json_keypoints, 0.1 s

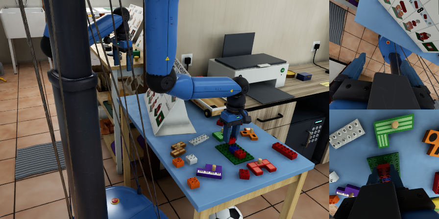R 367 -314 52, 0 0 -100, 96 -28 0, 30. L 223 222 247, 0 0 -100, 0 -100 0, 94. Base. Camera -453 -792 631, 61 65 -45, 74 -67 3
{"right": {"points": [366.9, -313.2, 172.1, 343.2, -306.6, 52.0, 391.5, -320.6, 52.3]}, "left": {"points": [223.1, 221.6, 367.4, 223.1, 164.6, 247.4, 223.1, 278.6, 247.4]}, "base": [0.0, 0.0, 0.000]}

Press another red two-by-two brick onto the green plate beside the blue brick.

{"right": {"points": [367.1, -313.8, 165.2, 348.1, -308.8, 45.1, 387.0, -319.7, 45.3]}, "left": {"points": [223.3, 221.5, 367.4, 223.2, 164.5, 247.4, 223.2, 278.5, 247.4]}, "base": [0.1, -0.1, 0.000]}
